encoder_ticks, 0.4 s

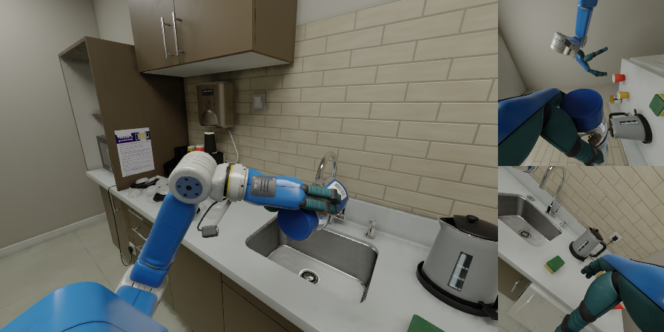R joints 91 64 -51 136 -98 101 -91, 427 -91 263, 0 0 -100, 100 0 0, 96, tips 15 -12 123, 21 106 124, 4 106 125. L joints 26 53 28 138 90 -72 -42, 455 206 353, 84 -22 -50, 0 92 -39, 71, tips 15 -1 125, 21 -87 126, 5 -87 125. Torso joints 607. Base. Head 42 17. Camera 123 61 543, 70 64 -30, 67 -74 0
3086,2776,1472,3591,935,3197,1015,96,15,-12,123,21,106,124,4,106,125,2340,2648,2363,3616,3076,1234,1574,71,15,-1,125,21,-87,126,5,-87,125,607,0,0,2048,2531,2245

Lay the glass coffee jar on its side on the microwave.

3084,2778,1473,3592,935,3195,1014,96,15,-12,123,21,106,124,4,106,125,2341,2649,2362,3617,3075,1236,1575,55,15,-46,120,20,-55,121,4,-71,122,607,-26,127,2052,2531,2245
